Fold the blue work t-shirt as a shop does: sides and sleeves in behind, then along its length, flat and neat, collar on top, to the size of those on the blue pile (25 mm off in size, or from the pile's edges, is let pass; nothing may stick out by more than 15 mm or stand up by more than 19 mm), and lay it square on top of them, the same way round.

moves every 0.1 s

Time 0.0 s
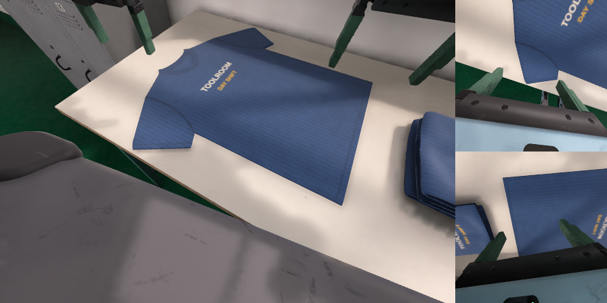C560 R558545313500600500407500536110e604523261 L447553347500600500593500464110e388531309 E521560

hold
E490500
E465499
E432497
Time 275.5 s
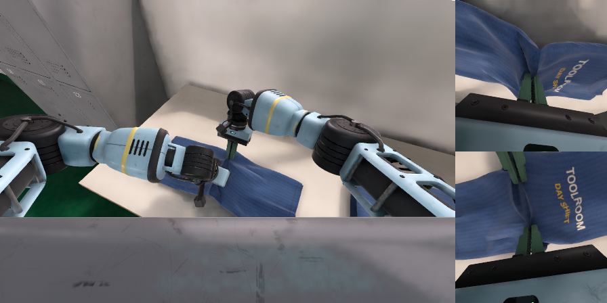C552 R502635347484593467410500543004e560569307 L493635325516593534410500543004e409563304 E500552

hold
hold
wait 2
R500488500 L500488499
R500476501 L500476499
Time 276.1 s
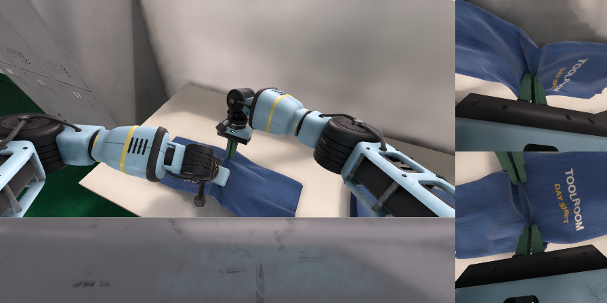C552 R502632347484593467410500543004e561568307 L493632325516593534410500543004e409563304 E500552

R501470502 L500471499
R500472500 L500472499e497481503
R500472501 L499472499
R501471501 L499471499499500500500
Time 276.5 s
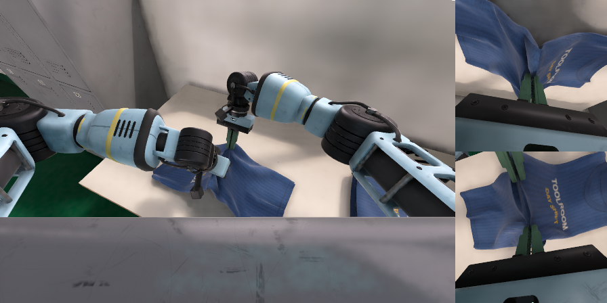C552 R502621347484593467410500543004e563563309 L493621325516593534410500543004e407555305 E500552

R501470501 L500470500
R501468502 L501468502
R501468503 L501468502
R501468502 L502468502e500479501
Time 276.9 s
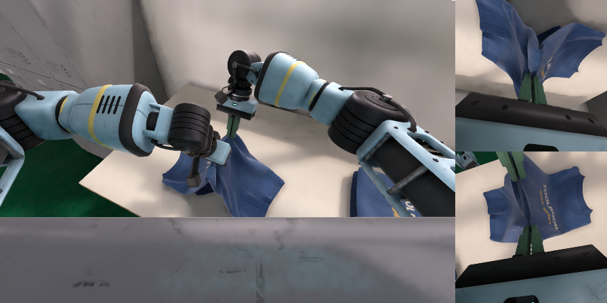C552 R503606348484593467410500543004e565556310 L493606325516593533410500543004e406548305 E500552

R501467502 L501468502
R502467503 L501467502
R502468502 L501468502
R501467503 L502468503
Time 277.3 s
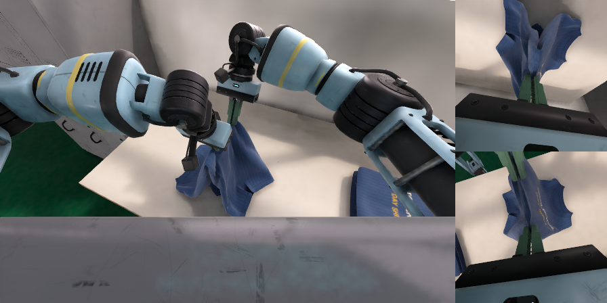C552 R503592350484593467410500543004e565549311 L493591326516593533410500543004e407540306 E500552

R501467503 L502468503
R501468502 L501467503
R501468502 L501467502
R501468502e495476499 L501469502e502480498
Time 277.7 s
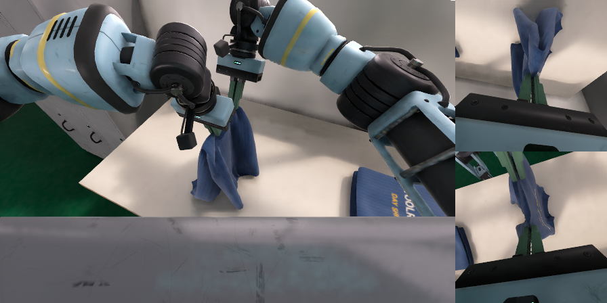C552 R504578351484593467410500543004e563541312 L494577328516593533410500543004e407532305 E500552

R501474502e495478499 L501474502
R501479503 L501479503
R501483503 L501483503500501500500
R501482503 L502483503
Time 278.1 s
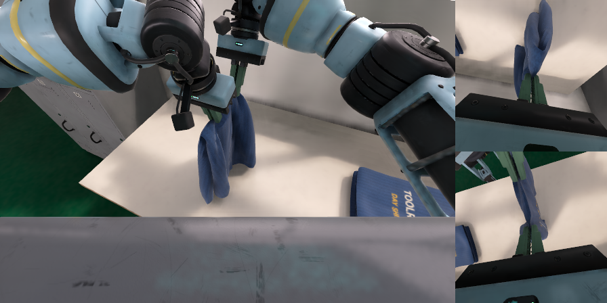C552 R504569352484593467410500543004e561534311 L494569329516593533410500543004e408527305 E500552

R501483503e494483497 L502483502
R502484502 L501484502
R502489502 L500490501
R500497501
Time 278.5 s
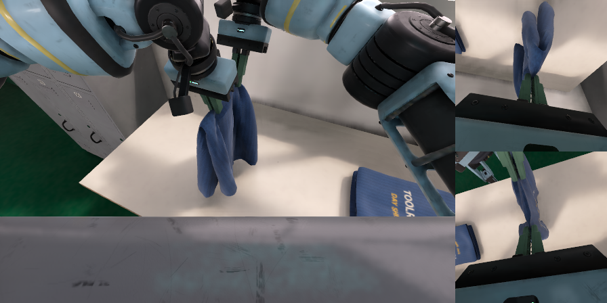C552 R505563353484593467410500543004e558528310 L495563330516593533410500543004e409524304 E500552

L500500501
hold
hold
hold
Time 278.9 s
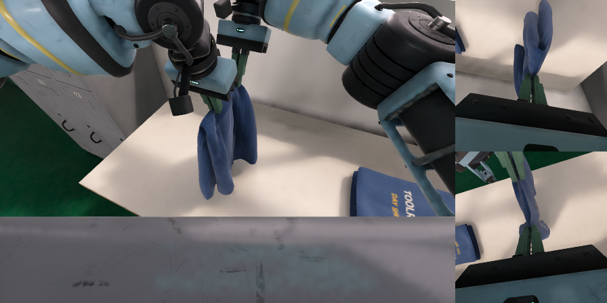C552 R505563353484593467410500543004e558528310 L495563330516593533410500543004e409524304 E500552

hold
hold
hold
hold
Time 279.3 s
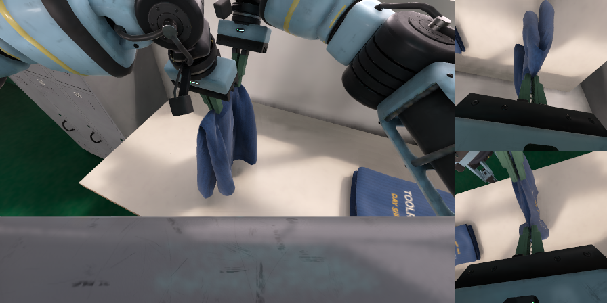C552 R505563353484593467410500543004e558528310 L495563330516593533410500543004e409524304 E500552

hold
hold
hold
hold
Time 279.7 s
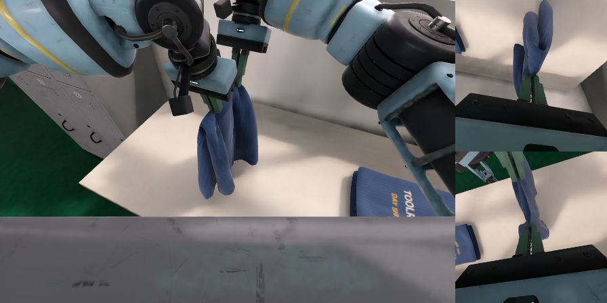C552 R505563353484593467410500543004e558528310 L495563330516593533410500543004e409524304 E500552

hold
hold
hold
hold
hold
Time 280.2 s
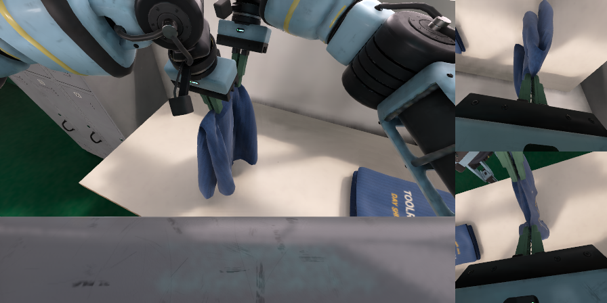C552 R505563353484593467410500543004e558528310 L495563330516593533410500543004e409524304 E500552

hold
hold
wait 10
R501500500500501500500 L500499500500501500500
R505499499500506500500 L497499502500506500500
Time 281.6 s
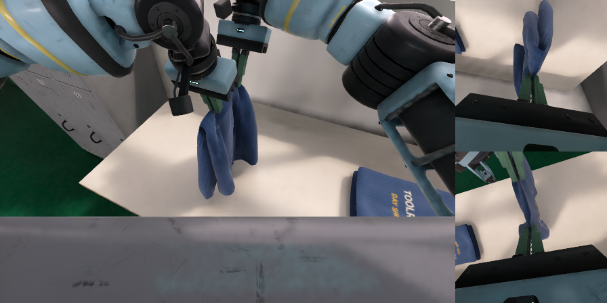C552 R505563353484593467410500543004e559528310 L495563330516593533410500544004e409524304 E500552

R508498499500512500500 L495499504500511500500
R509498499500516501500 L495499506500515500500
R509498498499517501500 L495498506500517500500
R509498497499517500500 L495498506499517500500
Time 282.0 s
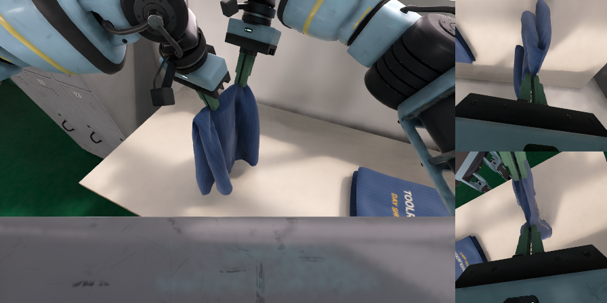C552 R508563352477593471421500562004e569529310 L493563332523593529421500561004e405526303 E500552

R507498497500517500500 L496498507500517500500
R507498497500518500500 L496499507500517500500
R507499496500518500500 L497499507500518500500
R507499496500517500500 L497498508500518500500
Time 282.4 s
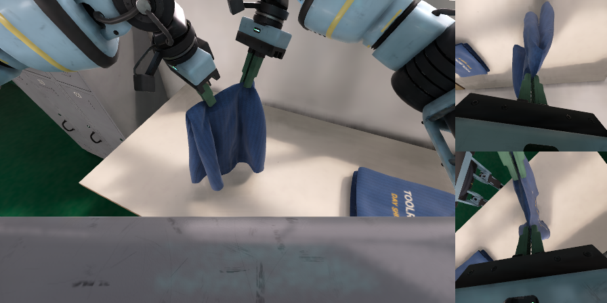C552 R511562351471593478440500580004e580530309 L491562335529593522440500580004e402529303 E500552

R506498496500517500500 L497498509500517500500
R506498495500517500500 L498499509500517500500
R505498495500517500500 L499499508500517500500
R505498495500517501500 L499498509500517500500
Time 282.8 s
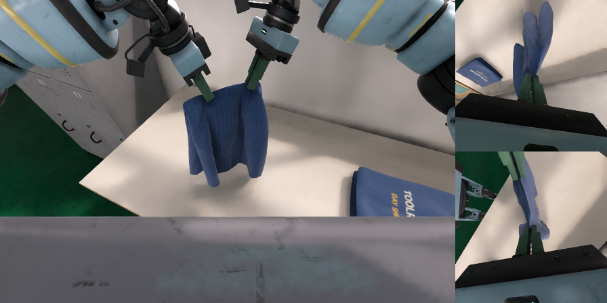C552 R514561348466593486463500593004e589530307 L491561339534593514462500592004e402532303 E500552

R505498495500517501500 L499498509500517500500
R504498495500517500500 L500499509500517500500
R503498495499517500500e514493493 L501498509500518500500
R503498495500517500500 L501498509500518500500
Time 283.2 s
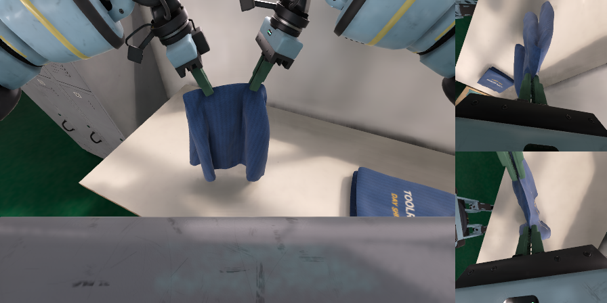C552 R515561346463593495488500599004e596528304 L490561343537593504487500599004e406534305 E500552

R503499494500517500500 L501499510501517500500
R502500494501517500500 L501500509502517500500
R501501495501517500500 L502501510503517500500
R500502495502517500500 L503502510504517500500
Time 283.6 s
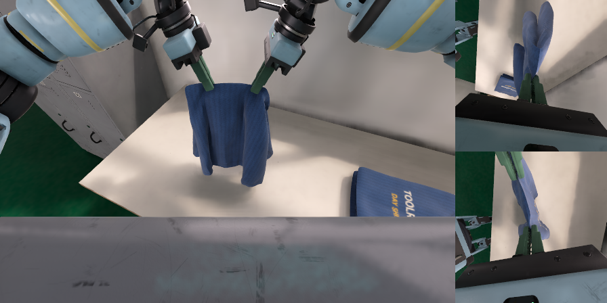C552 R516561344464593506513499599004e601526301 L491561347537593497513498599004e410534307 E500552

R500502495502517500500 L503503509504517499500
R500502494502517499500 L504503509504517499500
R500502494502517499500 L504502509504516499500
R499502495502517499500 L505502509503516498500
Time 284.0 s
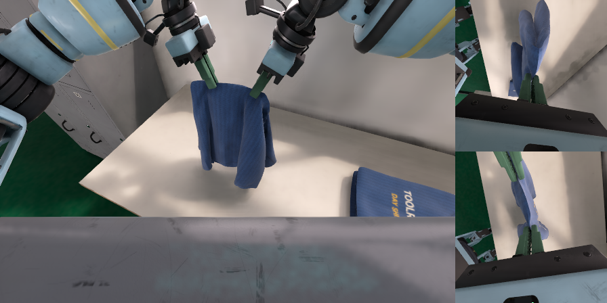C552 R516562342468593518538495592004e603524299 L493562351537593493538492592004e416535308 E500552

R499502496501517499500 L505502509503517498500
R498503496501517499500 L505503509503517498500
R497502496502517499500 L506502508504517498500
R497502496502517499500 L506502508504517498500
